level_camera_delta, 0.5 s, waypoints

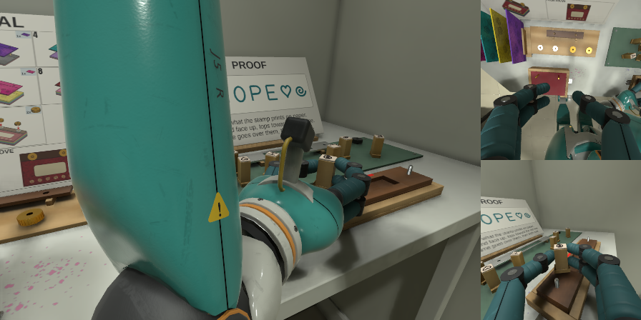R 104 123 265, 57 3 82, 82 2 -57, 16, tips 0 -17 146, 12 16 146, -12 17 147. L -265 -68 153, 0 100 0, 91 0 42, 34, tips 0 26 145, 12 -25 146, -12 -25 146. Base. Camera 989, 0 38 92, 100 0 0

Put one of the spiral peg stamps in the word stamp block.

R501512500500500500485t500503499i500498499m500497499 L500500500500500500501t500499500i500500500m500500500
